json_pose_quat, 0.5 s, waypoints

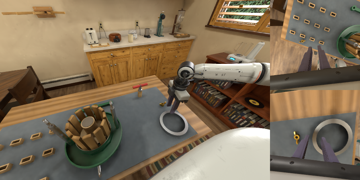R 359 -396 69, 0 0 -100, -93 36 0, 42. L 380 331 313, 0 0 -100, 39 -92 0, 19. Base. Head -28 41. Camera 145 -39 527, 67 -35 -66, -46 -89 0
{"right": {"position": [0.359, -0.396, 0.069], "rotation": [0.001, -0.567, 0.823, -0.001], "gripper": 0.042}, "left": {"position": [0.380, 0.331, 0.313], "rotation": [0.001, 0.981, 0.196, -0.001], "gripper": 0.019}, "base": [0.000, 0.000, 0.000], "head": [-0.481, 0.720]}

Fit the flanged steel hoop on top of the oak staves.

{"right": {"position": [0.360, -0.395, 0.024]}, "left": {"position": [0.379, 0.330, 0.313]}}
